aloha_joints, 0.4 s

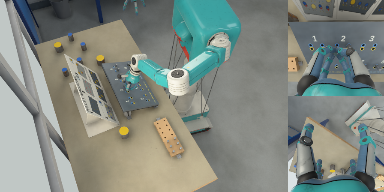R joints 58 101 -57 130 100 -80 -45, 322 -399 215, 0 0 -100, 0 100 0, 126, tips 0 -73 123, 72 0 123, 0 72 123, -72 0 123. L joints 87 52 -93 107 -110 68 44, 503 195 137, 34 6 -94, 77 -58 24, 6, tips 0 8 123, 9 0 123, 0 -11 124, -10 0 123. Torso joints 513. Base. Camera 625 998 1303, -14 -52 -84, -97 26 0
[1.520, 0.906, -1.625, 1.862, -1.924, 1.186, 0.765, 0.05, 0.000, 0.008, 0.123, 0.009, 0.000, 0.123, 0.000, -0.011, 0.124, -0.010, 0.000, 0.123, 1.011, 1.756, -0.997, 2.266, 1.741, -1.404, -0.790, 1.00, 0.000, -0.073, 0.123, 0.072, 0.000, 0.123, 0.000, 0.072, 0.123, -0.072, 0.000, 0.123, 0.513, 0.000, 0.000, 0.000]

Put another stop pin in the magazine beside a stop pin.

[1.513, 0.897, -1.626, 1.853, -1.936, 1.180, 0.770, 0.00, 0.000, -0.008, 0.112, -0.013, 0.000, 0.107, 0.000, 0.015, 0.106, 0.013, 0.000, 0.107, 1.011, 1.756, -0.997, 2.266, 1.741, -1.404, -0.790, 1.00, 0.000, -0.073, 0.123, 0.072, 0.000, 0.123, 0.000, 0.072, 0.123, -0.072, 0.000, 0.123, 0.513, 0.000, 0.000, 0.000]
